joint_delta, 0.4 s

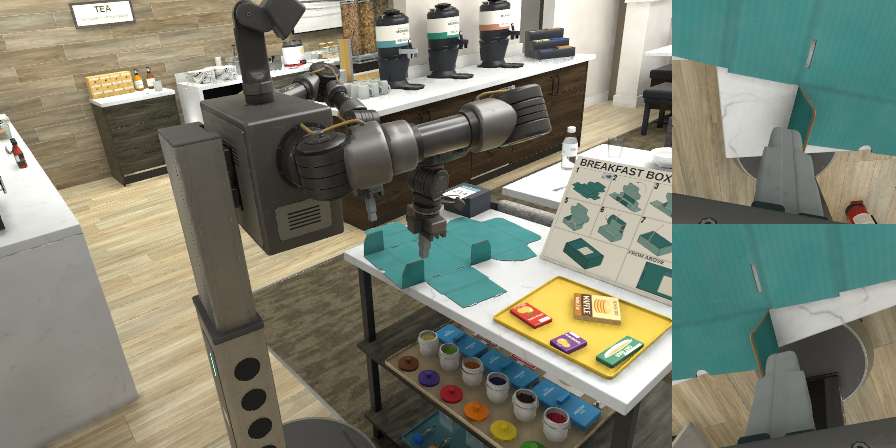R joints 97 17 -116 126 -58 -11 17, 387 -97 109, 1 14 -99, -5 -99 -14, 0. L joints 99 32 -120 127 -57 -8 -4, 403 186 109, -1 -14 -99, -6 -99 14, 0. Torso joints 790. Base. Camera -284 -1033 719, 38 83 -41, 88 -46 -10

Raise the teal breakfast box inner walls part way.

R506568456418474549361501 L505534462376470542357501 T501 B500500500
